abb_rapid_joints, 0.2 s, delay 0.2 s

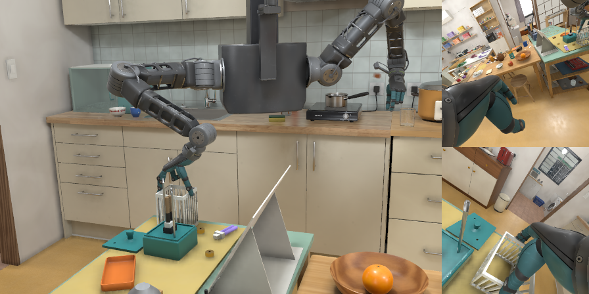R joints 101 62 -130 122 -103 98 1, 347 -369 144, 0 0 -100, -49 -87 0, 96, tips 13 -13 123, 23 105 125, 6 103 125, -10 43 56. L joints -17 146 -116 120 50 84 23, -17 545 331, -2 -17 -98, -99 17 0, 23, tips 15 -20 124, 15 -73 125, 7 -43 74, -10 -40 66. Torso joints 388. Base. Camera 1830 -353 644, -97 9 -23, 10 99 -3
T_ROB_R: MoveAbsJ [100.6,62.1,-130.3,122.2,-102.7,98.3,0.8], vmax, fine, tool0;
T_ROB_R: g_MoveTo 96.0;
T_ROB_R: Set_thumb [13.5,-13.1,122.6];
T_ROB_R: Set_index [23.1,104.9,124.6];
T_ROB_R: Set_middle [6.1,103.0,125.1];
T_ROB_R: Set_ring [-9.8,42.9,55.7];
T_ROB_L: MoveAbsJ [-17.3,146.5,-115.6,119.5,49.5,84.1,23.1], vmax, fine, tool0;
T_ROB_L: g_MoveTo 23.2;
T_ROB_L: Set_thumb [15.0,-19.9,124.4];
T_ROB_L: Set_index [15.2,-73.0,125.4];
T_ROB_L: Set_middle [6.6,-43.4,73.6];
T_ROB_L: Set_ring [-9.8,-40.4,66.0];
Set_torso [387.6];
Set_base [0.0,0.0,0.0];

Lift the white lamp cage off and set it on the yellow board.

T_ROB_R: MoveAbsJ [100.4,61.8,-130.4,122.0,-102.7,98.1,0.8], vmax, fine, tool0;
T_ROB_R: Set_thumb [12.6,-24.8,117.5];
T_ROB_R: Set_index [26.0,109.3,122.9];
T_ROB_R: Set_middle [7.1,112.6,123.7];
T_ROB_R: Set_ring [-9.8,42.1,56.2];
T_ROB_L: MoveAbsJ [-17.3,146.6,-115.6,119.5,49.5,84.1,23.2], vmax, fine, tool0;
T_ROB_L: g_MoveTo 23.4;
T_ROB_L: Set_thumb [14.6,-19.8,124.4];
T_ROB_L: Set_index [15.1,-73.1,124.8];
T_ROB_L: Set_middle [6.6,-43.2,73.2];
T_ROB_L: Set_ring [-10.4,-40.1,65.7];
